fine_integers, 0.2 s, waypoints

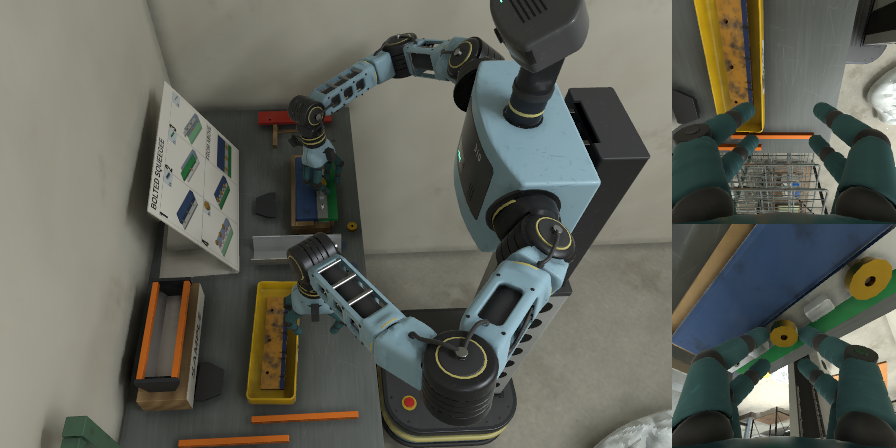R 391 -237 67, -20 16 -97, -63 -77 0, 27, tips 18 -22 131, 19 22 131, -19 22 131, -19 -22 131. L 424 217 175, 0 0 -100, -100 -1 0, 54, tips 19 35 131, 19 -35 131, -19 -35 130, -19 34 131. Base. Camera 412 704 1125, -3 -61 -80, -100 4 1
39135,-23697,6706,-28602,10229,3671,2718,1822,-2155,13065,1857,2183,13111,-1857,2211,13082,-1857,-2220,13074,42377,21676,17491,-22274,22129,-25,5410,1894,3526,13123,1857,-3505,13074,-1857,-3452,13050,-1857,3448,13079,0,0,0

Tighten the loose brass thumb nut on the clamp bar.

39127,-23714,6685,-28602,10243,3677,277,1821,50,12210,1857,-1220,11515,-1857,-889,11752,-1857,885,11746,42371,21661,17488,-22270,22127,22,5414,1891,3484,13078,1857,-3451,13150,-1857,-3430,13052,-1857,3404,13074,-4,-91,-2
